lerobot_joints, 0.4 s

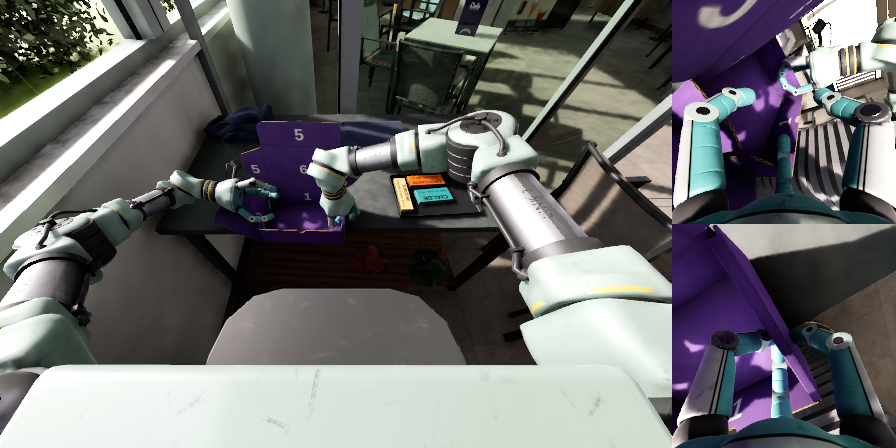R joints 88 7 -112 86 -127 90 26, 515 -18 839, 14 -15 -98, -86 -51 -4, 6, tips 0 -12 141, 10 9 142, -7 -3 135. L joints 60 45 -81 59 -44 86 -134, 537 189 903, -1 -98 -21, 0 -21 98, 74, tips 0 45 146, 38 -22 147, -39 -23 147. Torso joints 377. Base. Camera 96 0 1401, 58 0 -81, 0 -100 0
{"right_j1.pos": 88.0, "right_j2.pos": 6.5, "right_j3.pos": -111.9, "right_j4.pos": 86.1, "right_j5.pos": -126.9, "right_j6.pos": 89.8, "right_j7.pos": 26.3, "right_grip.pos": 4, "right_thumb_x.pos": 0.0, "right_thumb_y.pos": -12.0, "right_thumb_z.pos": 141.2, "right_index_x.pos": 10.0, "right_index_y.pos": 8.6, "right_index_z.pos": 142.0, "right_middle_x.pos": -6.7, "right_middle_y.pos": -2.8, "right_middle_z.pos": 135.2, "left_j1.pos": 59.6, "left_j2.pos": 45.4, "left_j3.pos": -81.0, "left_j4.pos": 59.4, "left_j5.pos": -43.8, "left_j6.pos": 86.2, "left_j7.pos": -134.1, "left_grip.pos": 52, "left_thumb_x.pos": 0.0, "left_thumb_y.pos": 45.4, "left_thumb_z.pos": 146.4, "left_index_x.pos": 38.4, "left_index_y.pos": -22.1, "left_index_z.pos": 147.0, "left_middle_x.pos": -39.1, "left_middle_y.pos": -22.8, "left_middle_z.pos": 146.8, "t1.pos": 376.9, "forward.pos": 0.0, "left.pos": 0.0, "turn_left.pos": 0.0}

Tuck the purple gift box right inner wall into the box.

{"right_j1.pos": 88.6, "right_j2.pos": 9.1, "right_j3.pos": -110.7, "right_j4.pos": 90.1, "right_j5.pos": -128.3, "right_j6.pos": 88.7, "right_j7.pos": 29.0, "right_grip.pos": 3, "right_thumb_x.pos": 0.0, "right_thumb_y.pos": 7.9, "right_thumb_z.pos": 130.6, "right_index_x.pos": -16.0, "right_index_y.pos": -10.3, "right_index_z.pos": 122.8, "right_middle_x.pos": 6.4, "right_middle_y.pos": -2.8, "right_middle_z.pos": 131.4, "left_j1.pos": 57.7, "left_j2.pos": 44.8, "left_j3.pos": -80.8, "left_j4.pos": 58.0, "left_j5.pos": -43.6, "left_j6.pos": 86.5, "left_j7.pos": -136.6, "left_grip.pos": 64, "left_thumb_x.pos": 0.0, "left_thumb_y.pos": 45.5, "left_thumb_z.pos": 146.3, "left_index_x.pos": 40.2, "left_index_y.pos": -31.9, "left_index_z.pos": 146.7, "left_middle_x.pos": -47.0, "left_middle_y.pos": -43.8, "left_middle_z.pos": 143.9, "t1.pos": 376.4, "forward.pos": 0.0, "left.pos": 0.1, "turn_left.pos": 0.0}
